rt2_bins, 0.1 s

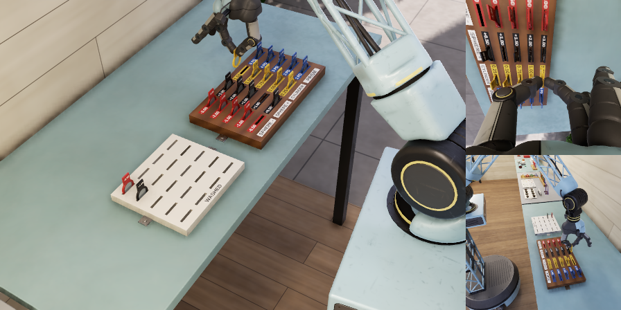R 630 -456 132, 10 -1 -100, 99 -14 10, 0, tips 0 -12 175, 30 105 172, 0 9 178, -30 95 176. Camera 69 738 996, 32 -65 -69, -91 -41 -4

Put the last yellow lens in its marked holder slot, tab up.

0 129 118 121 128 128 128 255 128 128 128 128 128 128 128 128 128 128 128 128
